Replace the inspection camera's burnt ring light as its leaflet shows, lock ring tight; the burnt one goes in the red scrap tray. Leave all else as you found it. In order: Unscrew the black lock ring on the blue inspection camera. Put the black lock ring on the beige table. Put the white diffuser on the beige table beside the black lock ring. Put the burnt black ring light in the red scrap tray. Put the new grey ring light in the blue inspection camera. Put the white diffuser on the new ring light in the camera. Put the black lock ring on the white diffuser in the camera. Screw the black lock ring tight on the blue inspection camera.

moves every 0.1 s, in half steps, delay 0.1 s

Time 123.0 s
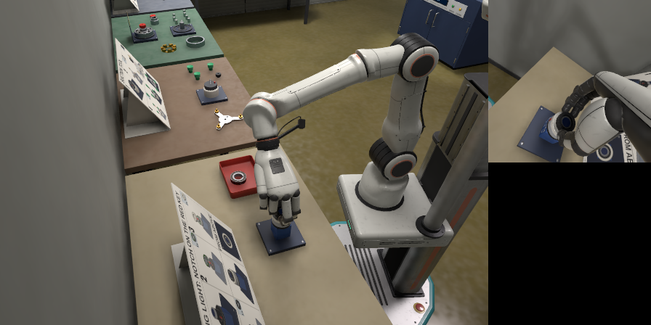C542 R521695418501600501518500402036t520536676i534593678m509594677r486558590l470557581e607603468

R502498503500580503500i498486496r500501496l501501497
R502498503501572504500r500501496l500501497
R504498502501566504500
R504498502502558503500r500501496l500501497
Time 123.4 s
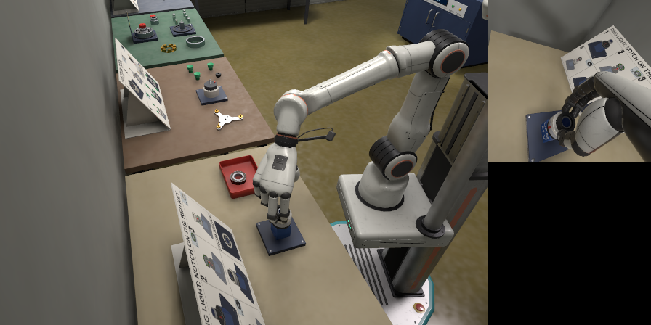C542 R521695418501600500453500412035t520537676i534592678m509594677r486558584l470558576e630604474

R502498503501552502500
R502500503501548502500t505529492m500485495r499501497l500501497
R502500503501544502500
R504500502503542500500t505529492r499502498
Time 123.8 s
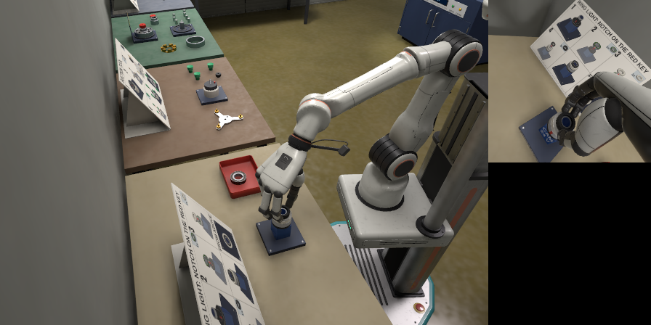C542 R521695418500600499423500436035t520537676i534593678m509594678r486559581l469559573e638606478

R504500502503542500500
R504500502503540500500t505527492
R504500502502540499500
R503500500502542499500
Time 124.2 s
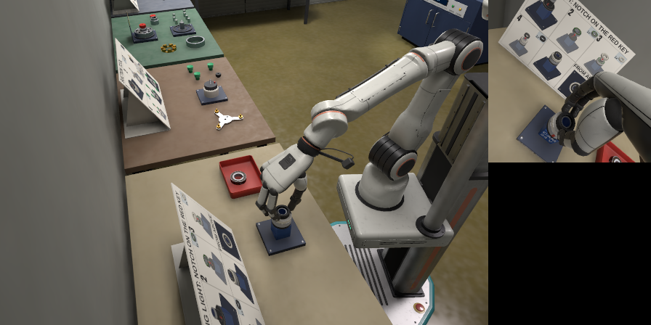C542 R521695418500600499408499460035t521537676i534593678m509595678r485561580l469559572e639607482

R503500500503546500500
R504500502504550499500t505526493i497486496m499486495
R501500502502556499500
R501500502502566499500
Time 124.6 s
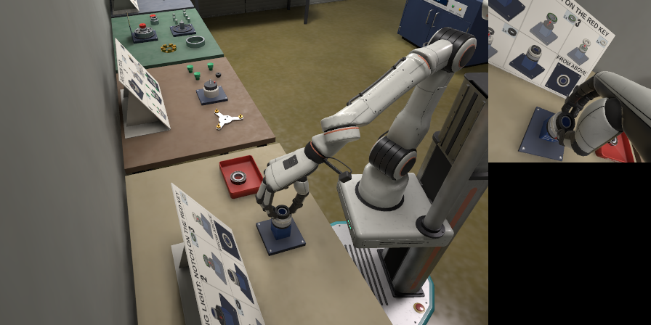C542 R521695418499600499400499494036t521537676i534593678m509595678r485561580l469559572e636606485

R501498502503574498500
R501498502503586498500
R501498502503598498500
R500498500503602498500t501527493
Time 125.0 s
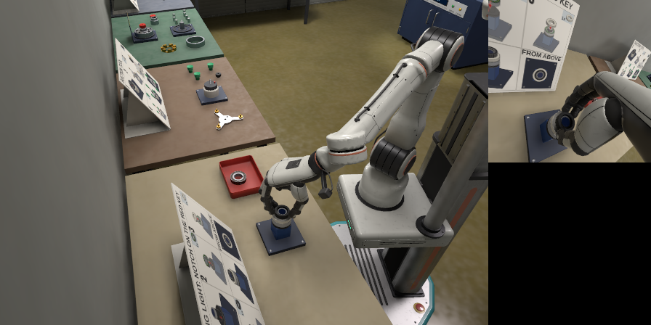C542 R521695418499600499412500548036t523537676i534593678m509594678r485561580l469559572e624603478

R500498500503606498500
R501498502502604496500
R501498502500606497500
R501498502500604497500t502526492i498486496m500488495
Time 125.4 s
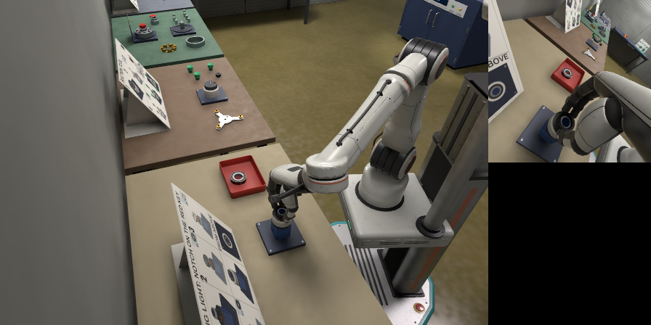C542 R521695418499600499473500596036t522537677i534593678m509594678r485561580l469559572e606604460

R501498502500604497500t502526493i498487496m500488496
R501498502500604497500t502525493
R501498502500606497500
R503498500499606498500
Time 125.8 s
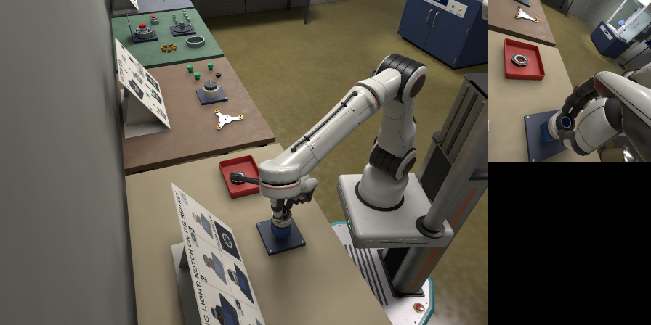C542 R521695418499600500549501587036t520537676i534593678m509594678r485561580l469559572e590609449

R503498500497602500500
R503498500496582498500t508524493m499487495
R504498499497558500500
R504498499497534500500t511524494
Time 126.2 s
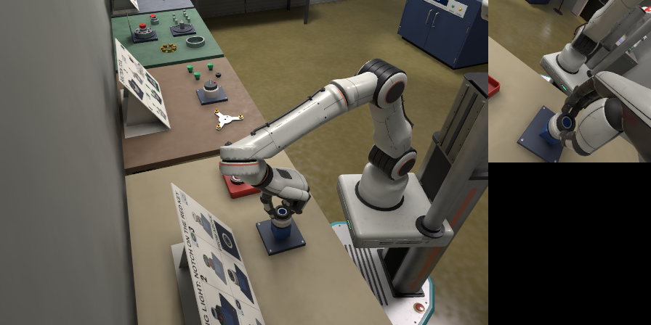C542 R521695419500600501595500531035t515537676i534592678m510595678r485561580l469559572e580612451

Rt514525493m499486495
hold
R503496498t515526493
Rt512521495i497491497m499489496
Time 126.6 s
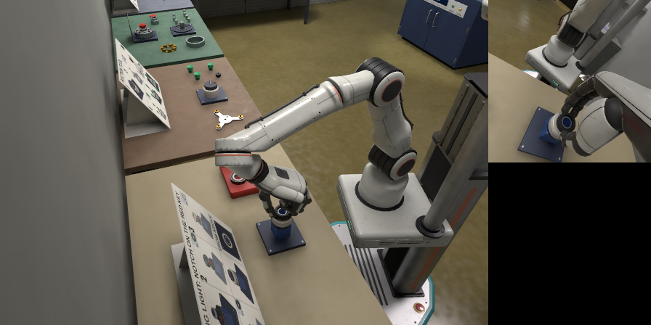C542 R521695419501600500598499517034t515537676i535591677m510594678r485561580l469559572e580612452

Rt501508498i499496499m500496499
Rt495500500i500499500m500501500
Rt496499500i501500500m500502500
Rt497499500i500501500m500502500
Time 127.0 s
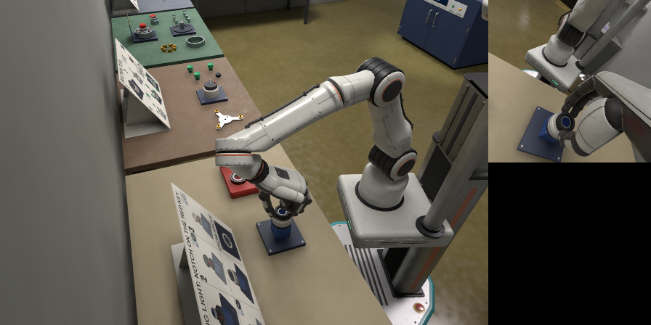C542 R521695418500600500599500517038t517535676i535593678m509595678r485561580l469559572e580612452

Rt498499500i500502500m500503500
Rt499496500i499506500m500505500r500499501l500499501
Rt503489500i499513500m500510500r500499502l501498505
Rt505485500i499517500m500514500r500497509l500498504
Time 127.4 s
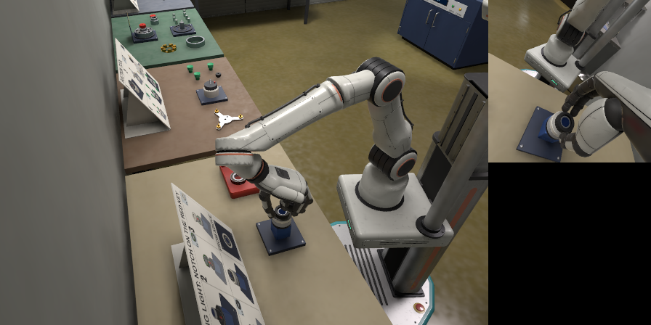C542 R521695418500600500599500517049t515530676i535600678m509601678r486560581l469558574e580612452

Rt505484500i499518500m500517500r500498506l501498508
Rt503486500i499515500m500516500r500499504l500499505
Rr500500503l501500504
Rl501500502
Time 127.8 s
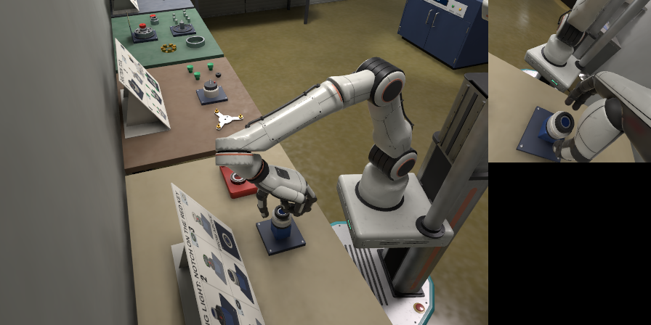C542 R521695418500600500599500517085t520514676i534619678m509620678r486558587l469556580e580612452

Rr500500503l501500502
Ri500501500r500500503l500500502
Rr500500503l500500502
Rr500500503
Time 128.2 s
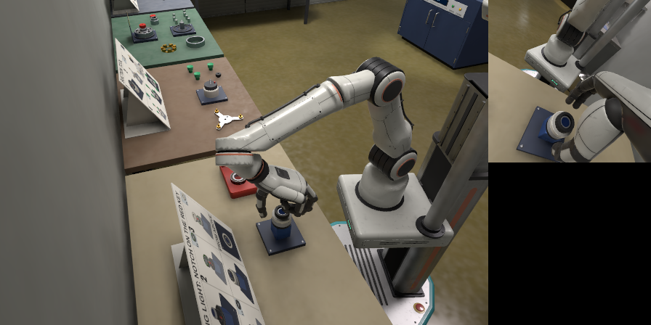C542 R521695418500600500599500517090t521511676i533622678m509622678r486557591l469556583e580612452

Rl501499501
hold
R502496503
R502494503501498502500
R503492500504488502500
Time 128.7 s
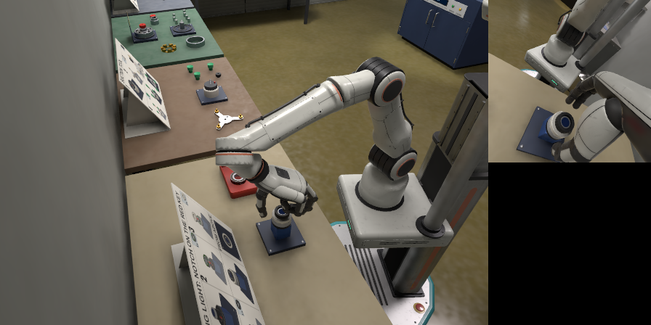C542 R521694418500600500599500517090t521511676i533622678m509622678r486557593l470555584e580612452

R506490501506476501500
R510486503511456504500
R516480505515438506500
R522476506517430510500
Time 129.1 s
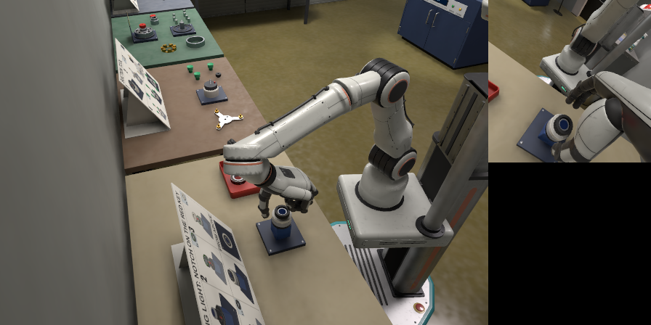C542 R522692418497600505591501542090t521511676i533622678m509622678r486557594l470555584e582612450

R523474508517428512500
R524474509515424514500
R525474514514424515500
R526472515510426517500
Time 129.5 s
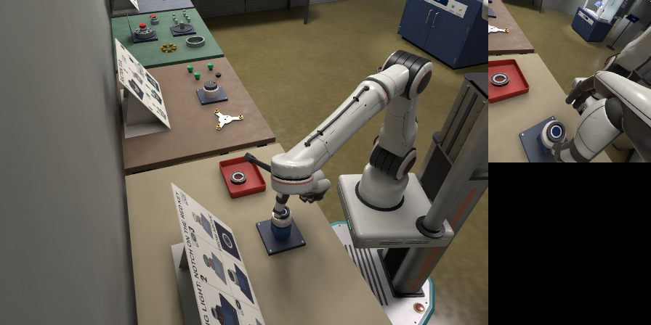C542 R526687420483598510555501584090t521511676i533622678m509622678r486557594l470555584e595607452

R526470515509428518500
R526470518506428518500
R524472519503432518500
R523472518499438516500
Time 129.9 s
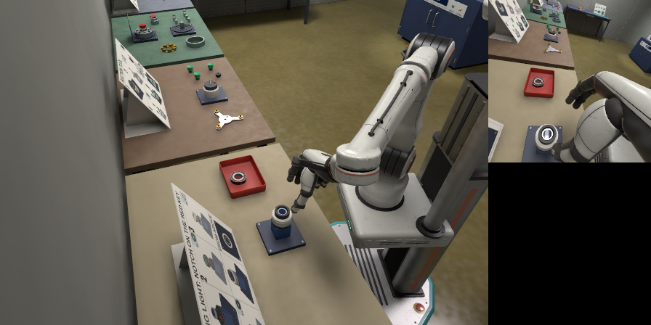C542 R531681423466594500502500600090t521511676i533622678m509622678r486557594l470555584e614603468

R522472519496440515500
R519474518497448512500
R515478516496460511500
R511484512496472508500
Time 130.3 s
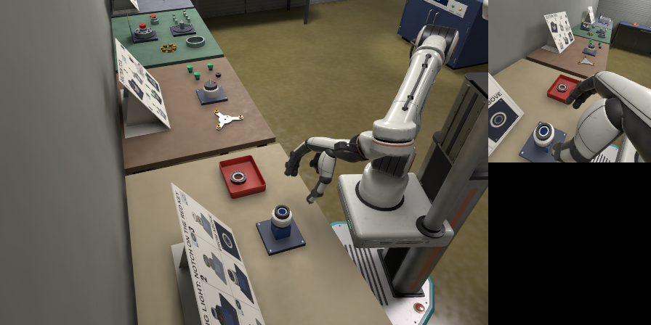C542 R535675425459589482460500592090t521511676i533622678m509622678r486557594l470555584e630607493

R508492507500486503500
hold
hold
hold
